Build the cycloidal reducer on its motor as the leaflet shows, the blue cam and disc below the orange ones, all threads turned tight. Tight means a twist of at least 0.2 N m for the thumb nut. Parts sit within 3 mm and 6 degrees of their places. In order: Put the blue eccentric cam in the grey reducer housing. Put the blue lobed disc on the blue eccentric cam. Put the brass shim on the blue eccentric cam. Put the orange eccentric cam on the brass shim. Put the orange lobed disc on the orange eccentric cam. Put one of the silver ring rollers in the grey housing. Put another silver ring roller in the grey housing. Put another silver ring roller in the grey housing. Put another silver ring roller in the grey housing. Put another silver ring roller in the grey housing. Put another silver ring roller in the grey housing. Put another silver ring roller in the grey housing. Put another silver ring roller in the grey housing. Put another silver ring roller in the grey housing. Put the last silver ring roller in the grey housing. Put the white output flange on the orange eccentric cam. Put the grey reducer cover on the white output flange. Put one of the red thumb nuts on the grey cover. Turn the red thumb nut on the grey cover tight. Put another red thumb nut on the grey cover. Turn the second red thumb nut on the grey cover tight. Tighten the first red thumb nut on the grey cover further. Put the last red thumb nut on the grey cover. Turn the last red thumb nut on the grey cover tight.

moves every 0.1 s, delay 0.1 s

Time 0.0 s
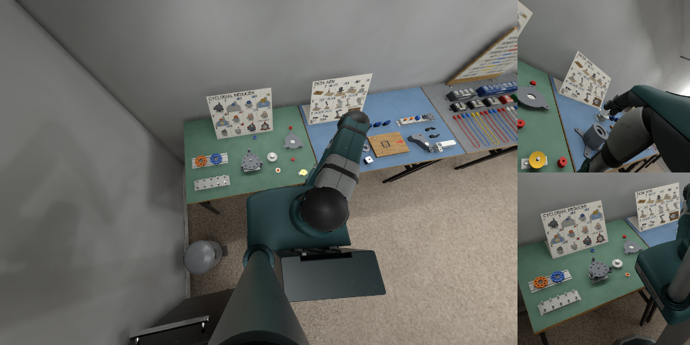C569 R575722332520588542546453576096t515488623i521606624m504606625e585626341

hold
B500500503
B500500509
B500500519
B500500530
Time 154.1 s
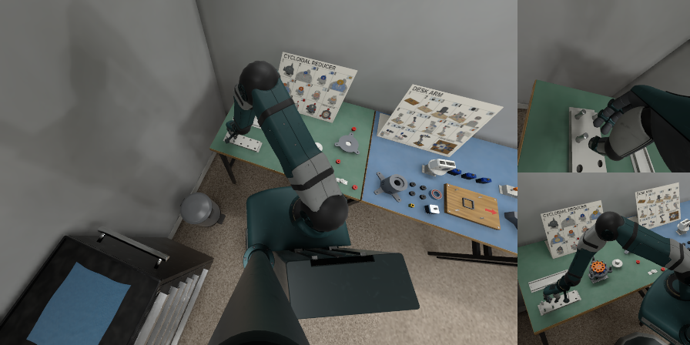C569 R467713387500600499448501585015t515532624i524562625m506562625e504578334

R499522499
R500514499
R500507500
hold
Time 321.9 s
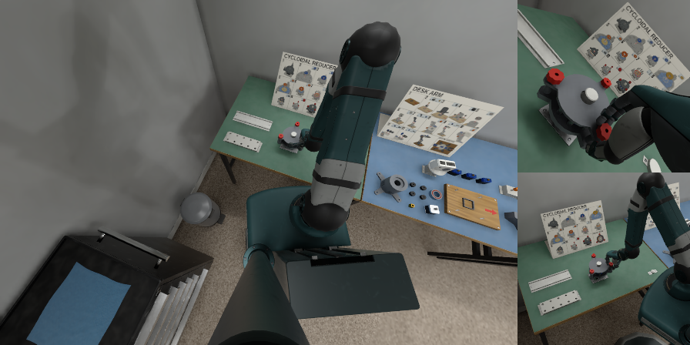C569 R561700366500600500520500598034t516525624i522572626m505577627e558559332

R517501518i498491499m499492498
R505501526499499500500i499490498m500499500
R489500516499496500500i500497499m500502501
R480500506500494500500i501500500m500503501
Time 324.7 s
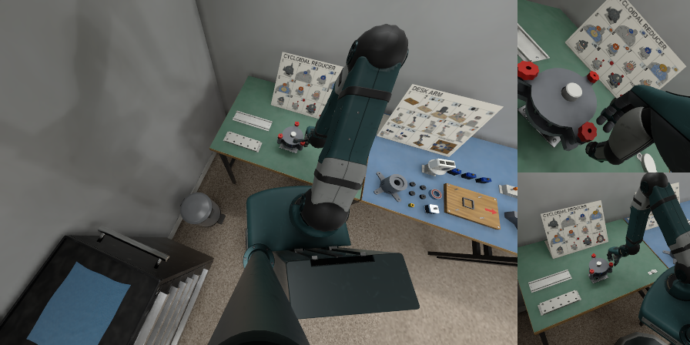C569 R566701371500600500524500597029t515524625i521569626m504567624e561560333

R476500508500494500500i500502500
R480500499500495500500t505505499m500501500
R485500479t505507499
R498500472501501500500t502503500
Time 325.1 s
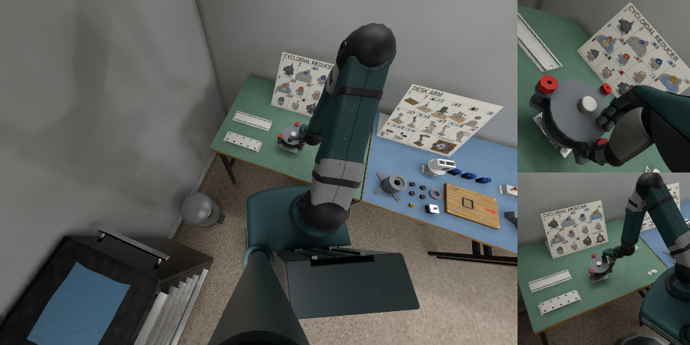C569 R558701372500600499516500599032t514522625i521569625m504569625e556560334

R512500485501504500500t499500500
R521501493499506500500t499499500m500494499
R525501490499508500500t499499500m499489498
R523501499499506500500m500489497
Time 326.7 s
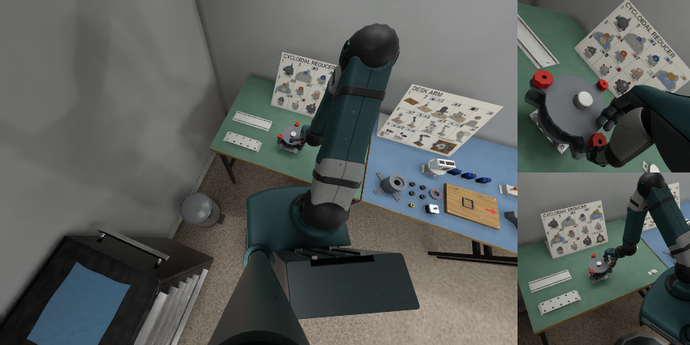C569 R560701373500600500518500598035t512520625i521569625m504569625e557560334

R498500472500501500500t501503500
R512500484500504500500t499500500
R521501492500507500500t498499500
R526502490499508501500m499489498
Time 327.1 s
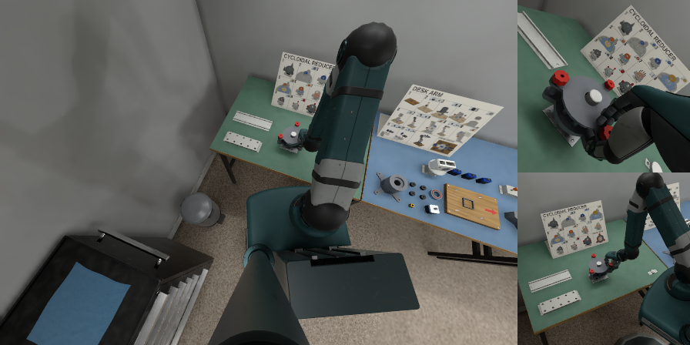C569 R559700366500600500517499598033t517526624i521569625m505578627e557560334

R523501499499506500500t499499500m499489498
R517501519i498491499m500493498
R504501526500499500500i499490499m500499500
R489501515500496500500i500497500m500502501
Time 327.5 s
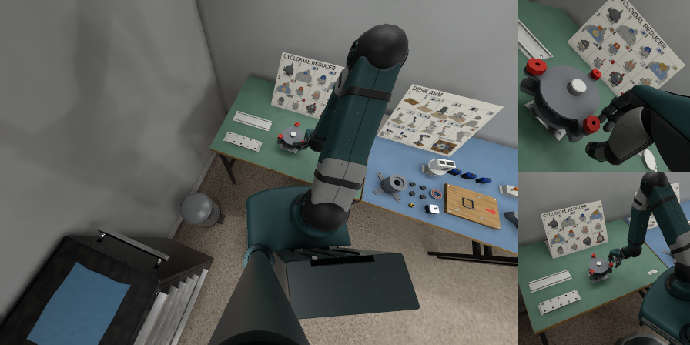C569 R566701368500600500525500597029t516524624i521571626m504567625e561560333

R479500505500494500500i501500500m500503501
R477499508500494500500t504504500i500502500
R480500499500495500500t505505500
R485500479t504507499
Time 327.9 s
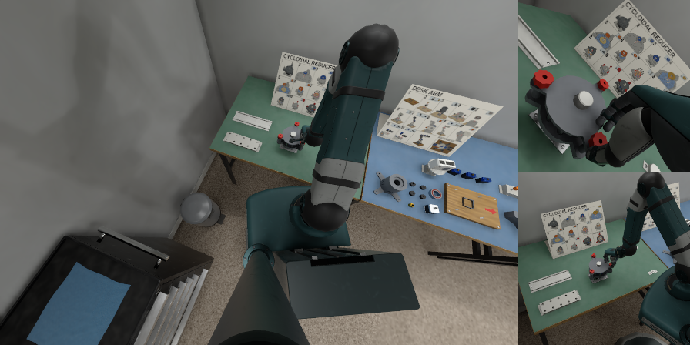C569 R560701373500600500518500598034t513520625i521568625m504569626e557561335

R497500472500501500500t501503500
R512499485501504500500t499500500
R521501493500507500500t499499500m500494498
R526502490499508500500m499489497
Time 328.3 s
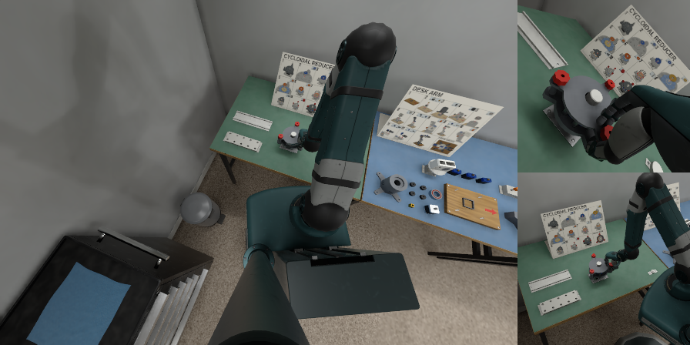C569 R559700366500600501517499598034t516525625i521569625m505578627e557560334

R523501498499506500500m499489497
R517501518i499491499m500492498
R504501526500499500500i499490499m500500501
R489500516500496500500i500497500m500503501
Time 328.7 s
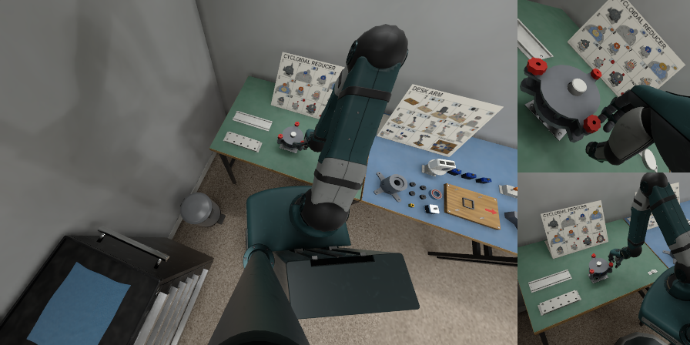C569 R566701368500600500525500597029t515525624i521571626m504567624e561560334

R480499506500494500500i500501500
R477499508500494500500i500502500
R480500499500495500500t506505500
R485500479t505507499
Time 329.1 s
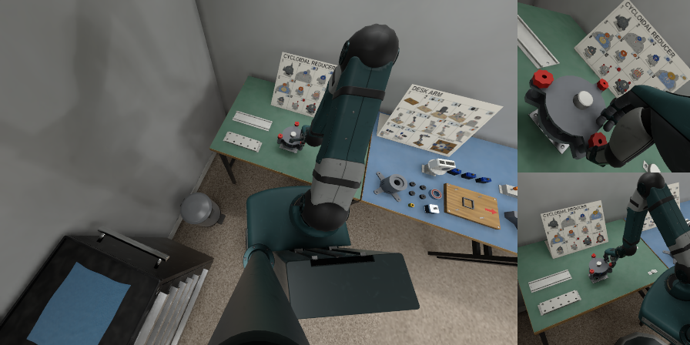C569 R560701373500600500518500598035t512520625i521569625m504569625e557561335

R497500472500501500500t502503500
R512500485501504500500t499500500
R521501493500506500500m500494499
R526501490499508500500m499489498
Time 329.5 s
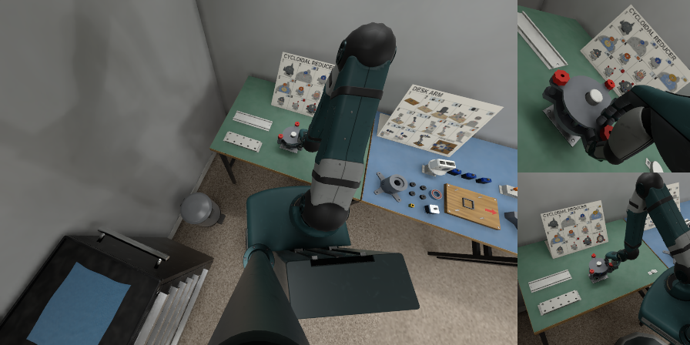C569 R559701366500600501518499598034t516525624i521569625m505578627e557560334

R523501498m500489498
R517501518499503500500i499491499m500493498
R504501526500499500500i499490499m500500499
R489500516500496500500i500497500m500503501
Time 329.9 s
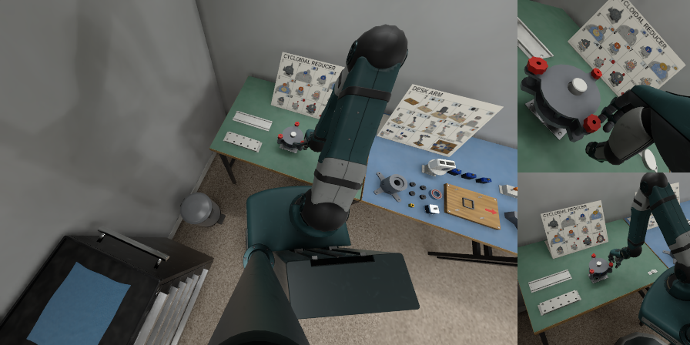C569 R566701368500600500525500597029t515524624i521571626m504566625e561561334

R479500506500494500500i500501500m500503501
R477500508500494500500i500502500
R480500499500495500500t505505500
R485500479t505507499
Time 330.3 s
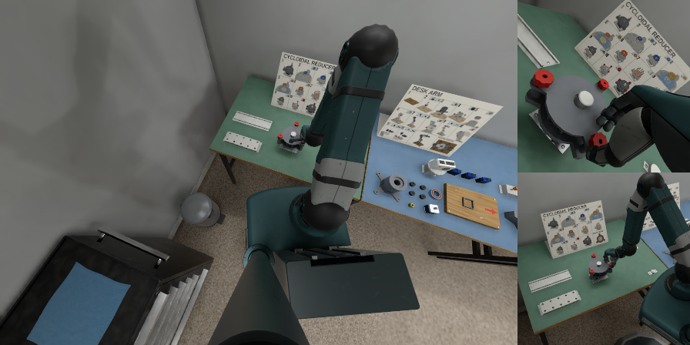C569 R560701373500600500518500598035t512520625i521569625m504569625e557561335

R497500472501501500500t502504499
R512499485501504500500t500501500
R521501493499507500500t499499500
R526501490499508501500m499490497
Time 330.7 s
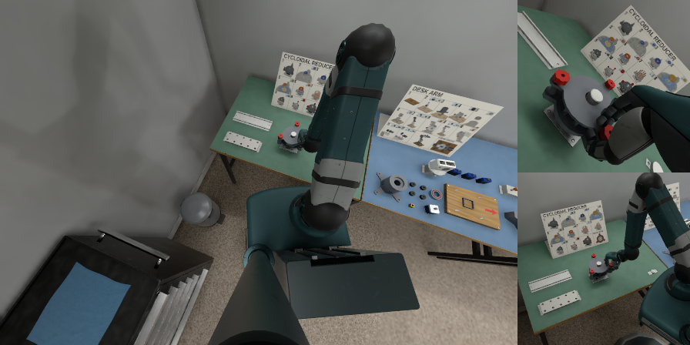C569 R559701366500600501517499598033t516526624i521569625m505578627e557560334

R523501499499506500500t499499500m499489497
R519501518i498492499m500491497
R507500525500500500500i498489498m500499500
R490500515500496500500i500497499m500502501
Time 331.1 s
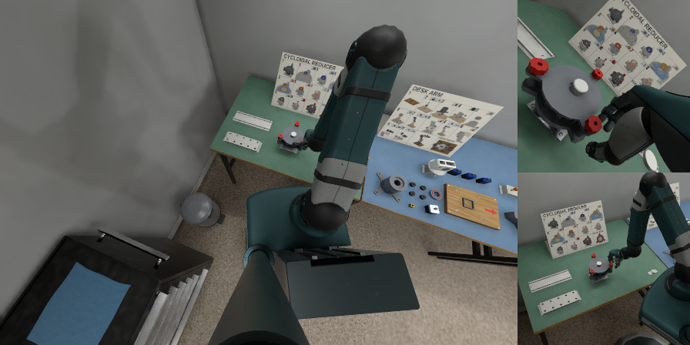C569 R566701368500600500525500597030t515525624i521571626m504567624e561561334

R479500506500494500500
R477500508500493500500t504503500i500502501m500502501
R480500499501495500500t506505500
R485500479t505507499
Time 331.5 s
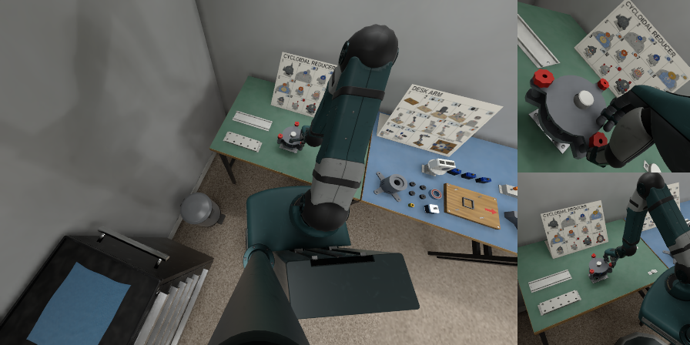C569 R560701373500600500518500598034t513519625i521569625m504569625e557561335

R497500472500501500500t502504500
R512499485500504500500t499500500
R522501493499507500500
R526501490499508500500m499490498
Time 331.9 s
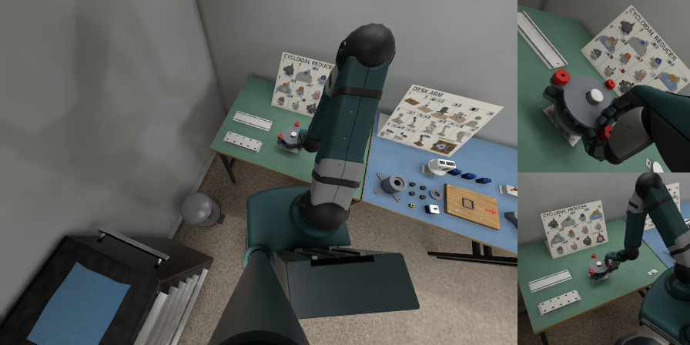C569 R559701366500600501517499598033t516525624i521570626m505578627e557560334

R524501498499506500500m499489497
R520501518i498492499m500490497
R514500526i498489498m500498499
R506499518i500497499m500502501
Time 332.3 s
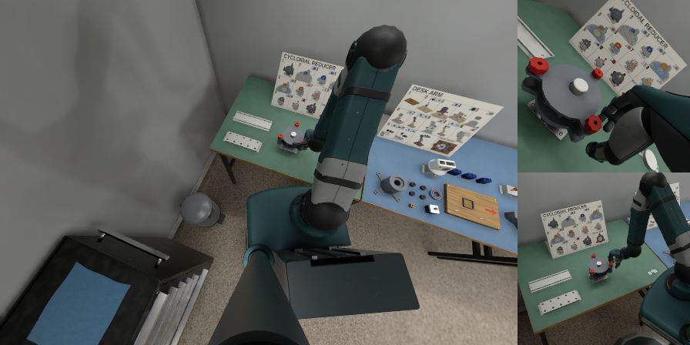C569 R566701368500600500524500597030t515524624i521571626m504567624e561561334

Rm500503501
Ri500502501
R500500500m500501500
R493501499500499500500t501501500i500501500
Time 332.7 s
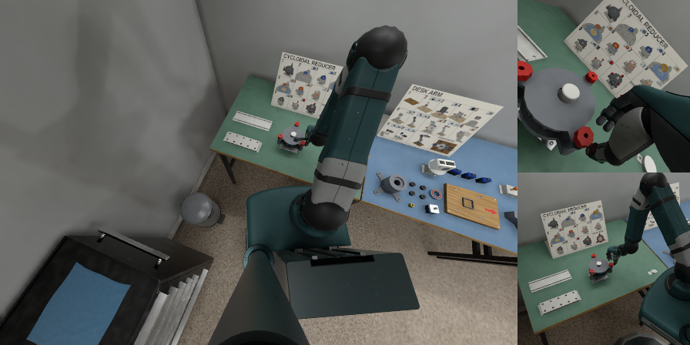C569 R568701372500600500525500597030t514523624i521568625m504569625e561561334

R484500498500496500500
R477500501500494500500
R475500506500493500500t508499501
R477500497500495500500
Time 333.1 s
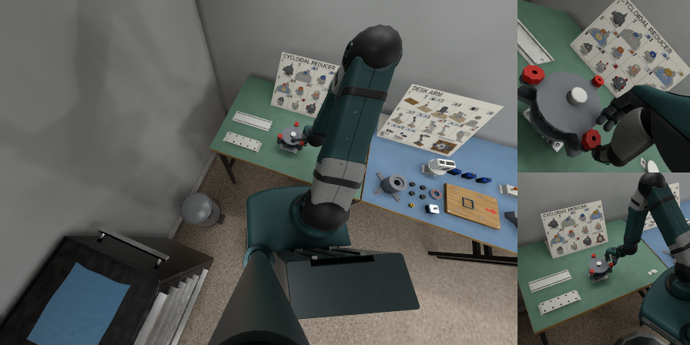C569 R562701372500600500520500598029t502525623i521569625m504569625e558561334

R481500477t524504502
R496500473500502500500t515507499
R515500485500505501500t502502499
R524500493500507500500t497500500
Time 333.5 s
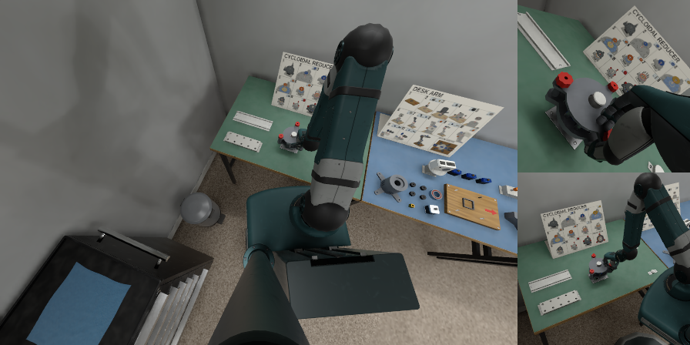C569 R557701366500600500516500599032t519524624i521569625m504572626e556560334

R529501490500508500500m498493498
R527501498499507500500m498489497
R523501518499504500500t499500500i496494499m499489497
R510500524499500500500t499500500i497490499m499495499
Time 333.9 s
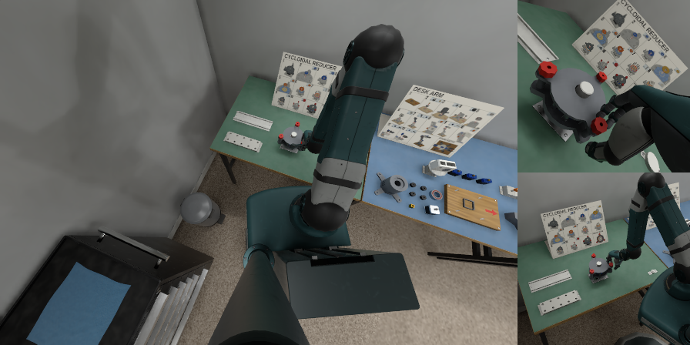C569 R564701365500600500524500597035t516524624i524577626m505571625e561560333

R490500515500496500500i499497500m500501501
R478500506500494500500m500503501
R476500508500494500500i500501500
R482500503500492498500t513503501
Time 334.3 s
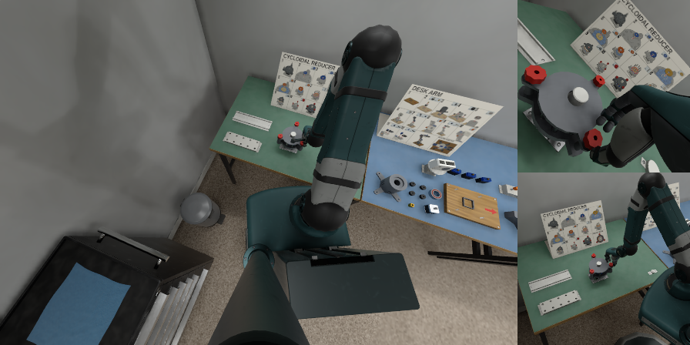C569 R562701372500600500520500598031t504522623i521568625m504568625e558561334

R493499492500490494500t511507500
R503500485500489491500
R509500488500487489500t500501500
R507501495500486488500t498500500
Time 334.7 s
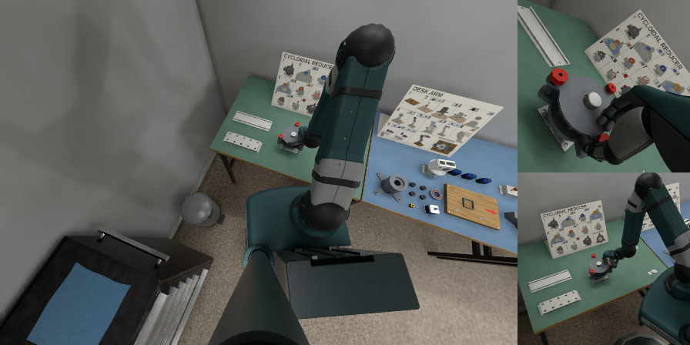C569 R559701370508600500507500600029t518525624i521569625m504569625e556561334

R502502498500484488500t497499500
R499502499500488491500
R500501499500494495500
Ri501500500
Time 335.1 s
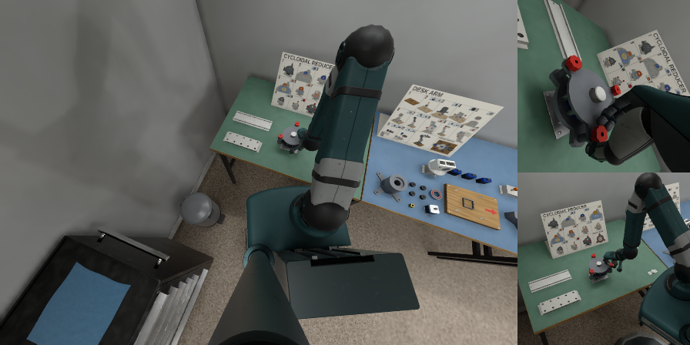C569 R561701369523597503487500599030t515524624i521569625m504569625e556561335

R500501500500500500500
Rt500501500
R500501500499501501500t500505500i500496500m500496500
R500501500499503502500
R501502500499505504500t500505500i500496500m500496500
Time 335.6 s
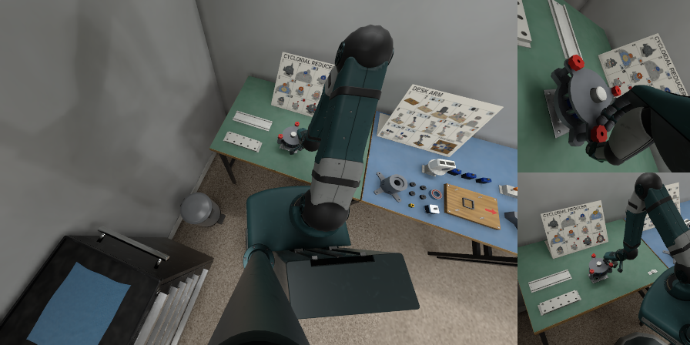C569 R561701369524597504486500599028t515525624i521569625m504568625e556561335

R501502500499506504500t500504500i500495500m500496500
R501502499499504503500t500504500m500501500
Rt500499500i500495500
Ri500495500
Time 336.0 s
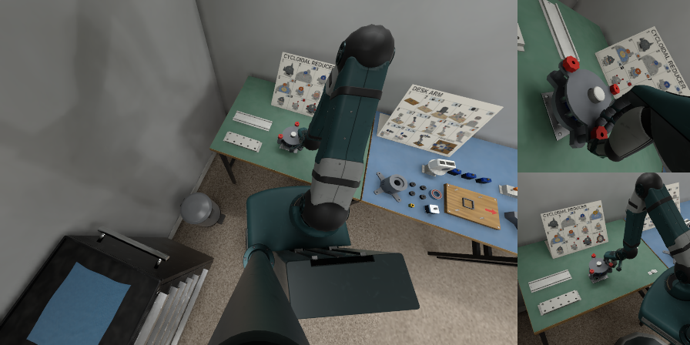C569 R561701369520598502492500600021t515529625i521565625m504565625e556561335

Rt500503499i500498499m500499500
Rt502518495i500490496m501494498
Rt503531488i499482492m501490496
Rt504536483i499476490m501487495
Rt504534484i499477491
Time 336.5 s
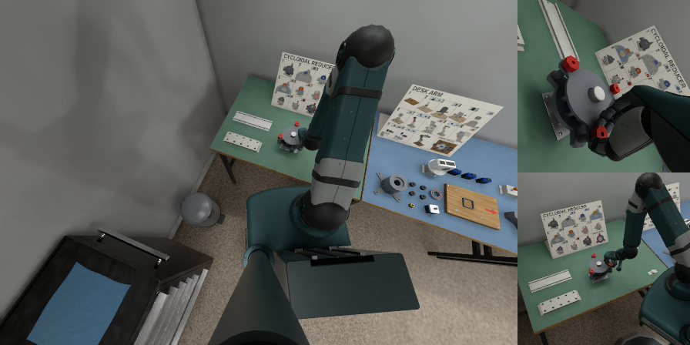C569 R561702369519598502492500600017t515532624i521563625m504565625e556561335

R501501500500502501500i498478491
R501501500500505503500i496480492
R502501500500508506500
R503501500499512509500
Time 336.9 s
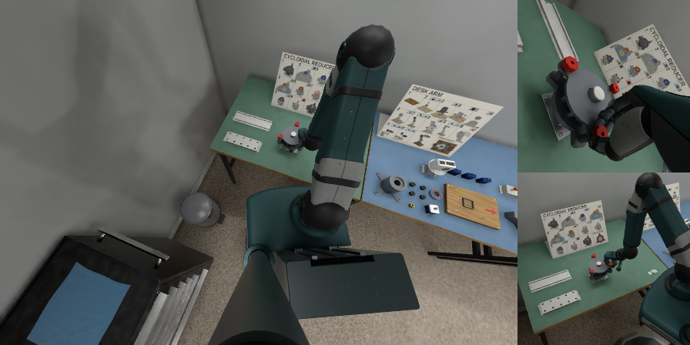C569 R561702369518598501495499600015t515533624i522561624m505565625e557561335

R504501500500515511500
R504501500501517511500
R504501500501518512500t508534484m500486494
R504501500502518512500
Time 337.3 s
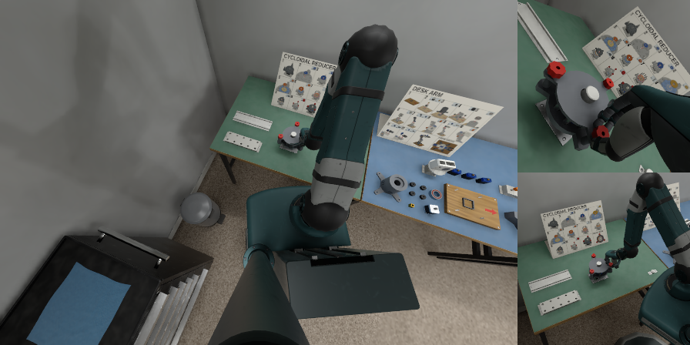C569 R561702369505600500513499599015t512533624i523560625m505566625e558561334

R505500499503518512500
R505500499504518511500
R505500499504518512500t513533484
R505500498505518512500
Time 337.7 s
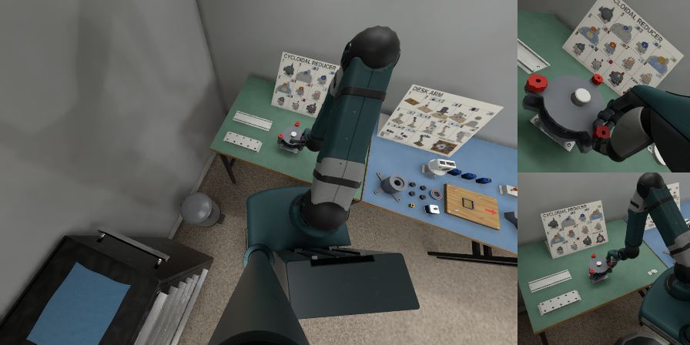C569 R562702369489599505536500593014t509534623i524559625m504566625e560562334

R506500498506517511500t516533484m500484494
R506500498506516511500
R505500498506514509500
R505500498505511507500t518533484i496481490
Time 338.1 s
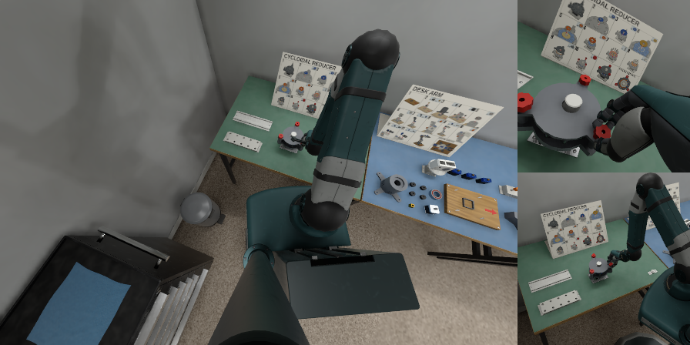C569 R562702369477596515555500583013t508535623i524559625m503567625e561564336

R505500498503507505500
hold
Rt519533484i495479490
hold
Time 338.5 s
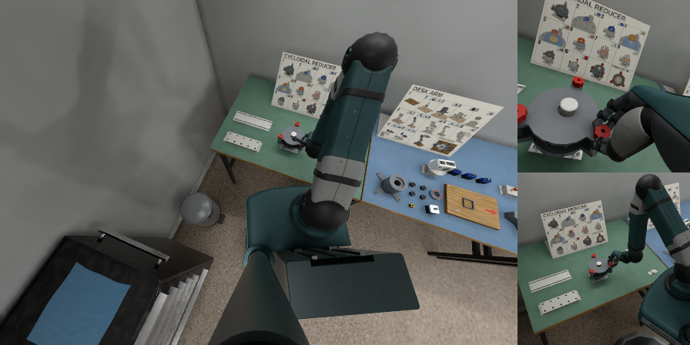C569 R562702368473594521562500578014t509535623i525560625m503567625e562565336

R501500500500500500500
Rt509533484i499479490m502487496
R503500496
Rt494511493
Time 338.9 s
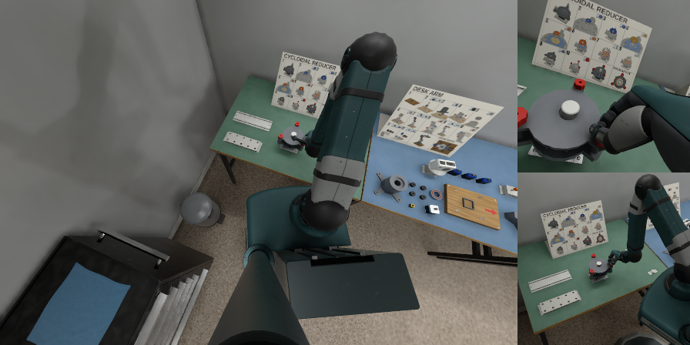C569 R561702370473594522561499579000t526552617i518556624m503563623e561566336

Rt494511494
hold
Rt496511494i501483492m501489496
Rt494500501i501492497m501495499
Rt491480506i500507501m501504501
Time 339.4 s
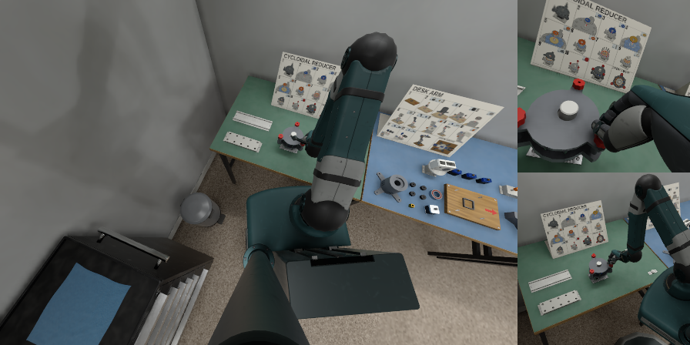C569 R562702370473594522562499579000t527553617i520556623m503563624e562566336

Rt490469507i500515502m501509501
Rt488465507i499516502m501509501
Rt486463506m500506501
Rt488479501i499503500m500502500
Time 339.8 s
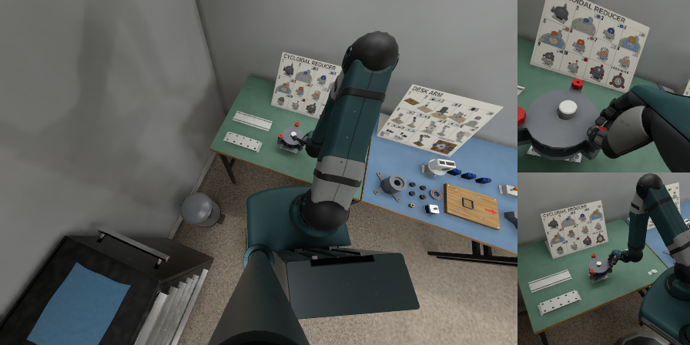C569 R562701369473594521562500578022t523533622i521570626m504570625e562565337

Rt497498500i500499500
Rt501507501i501498499m500499500
hold
hold
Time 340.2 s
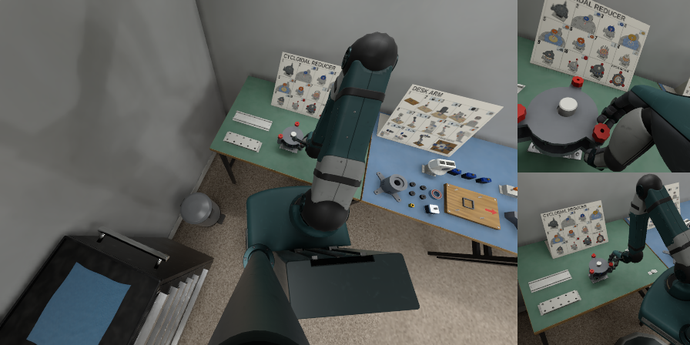C569 R562702369473594521562500578040t514517624i521572626m504572625e562565337

hold
hold
R501500500499499499500
R502499500497495496500
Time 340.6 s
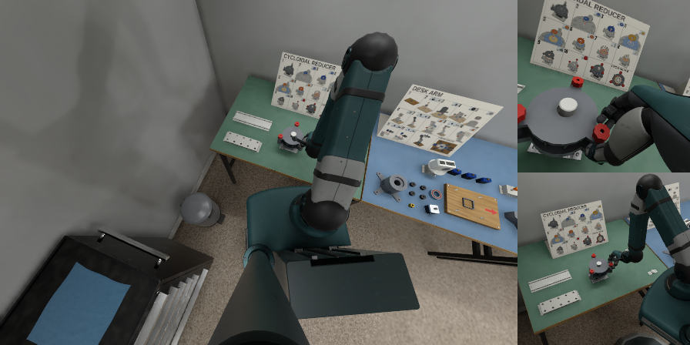C569 R562702369473594521562500578035t515522625i521572625m504571625e562565337

R501499501494489492500
R499499502493483488500
R497500502492479486500
R497499502493477485500
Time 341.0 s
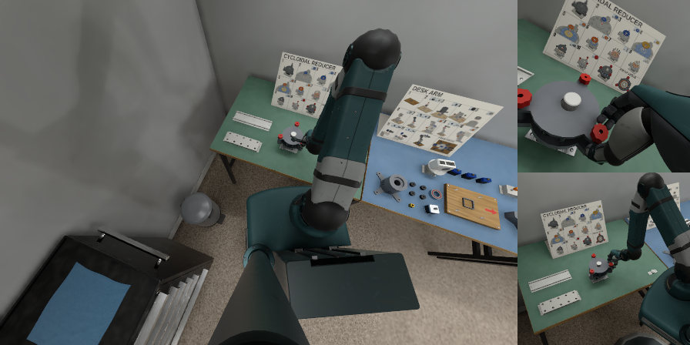C569 R562702369482598510547500588035t515522625i521572625m504571625e561563335

R497499501494476484500
R497500500496475484500
R496500500497476484500
R496500500498476483500
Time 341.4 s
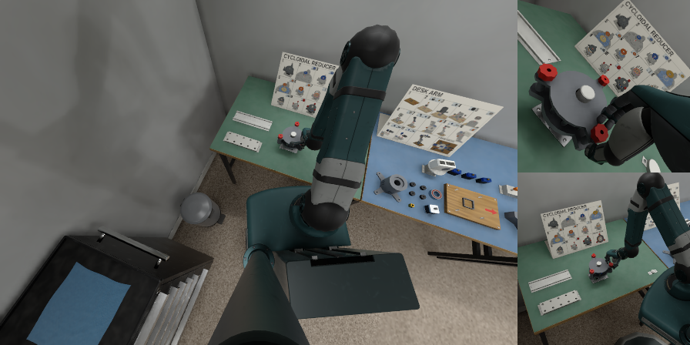C569 R562702369504600500515500599035t515522625i521572625m504571625e558561334

R497500499500476483500
R497501498501477483500
R497501498503478483500
R497502498504480484500
